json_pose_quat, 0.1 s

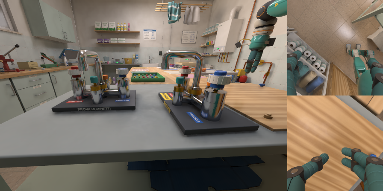R 150 -801 965, 0 -4 -100, -15 -99 4, 25, tips 0 -22 146, 12 21 147, -12 20 147. L 301 380 1116, 0 0 -100, 0 -100 0, 126, tips 0 75 145, 12 -74 147, -12 -74 147. Base. Head -46 20. Camera 168 -67 1015, 65 -68 -34, -72 -70 0
{"right": {"position": [0.150, -0.801, 0.965], "rotation": [0.020, 0.997, -0.074, 0.000], "gripper": 0.025, "thumb": [0.000, -0.022, 0.146], "index": [0.012, 0.021, 0.147], "middle": [-0.012, 0.020, 0.147]}, "left": {"position": [0.301, 0.380, 1.116], "rotation": [0.001, -1.000, 0.000, -0.002], "gripper": 0.126, "thumb": [0.000, 0.075, 0.145], "index": [0.012, -0.074, 0.147], "middle": [-0.012, -0.074, 0.147]}, "base": [0.000, 0.000, 0.000], "head": [-0.802, 0.349]}

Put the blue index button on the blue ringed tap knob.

{"right": {"position": [0.150, -0.800, 0.965], "middle": [-0.012, 0.020, 0.146]}, "base": [-0.004, -0.005, 0.002]}
